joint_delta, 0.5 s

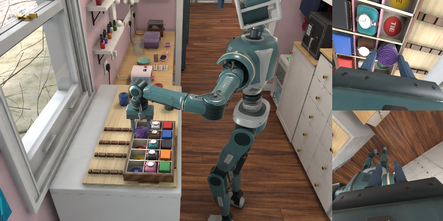R joints 169 46 -120 95 -36 116 -131, 290 -250 426, 1 0 -100, -1 -100 0, 30. L joints 84 97 -81 93 -89 92 -68, 334 577 76, 1 0 -100, 91 42 1, 54. Torso joints 489. Base. Camera -217 1388 843, 39 -73 -56, -89 -47 0

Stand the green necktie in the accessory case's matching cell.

R500500500500500500500500 L508498519501501527503503 B500500500
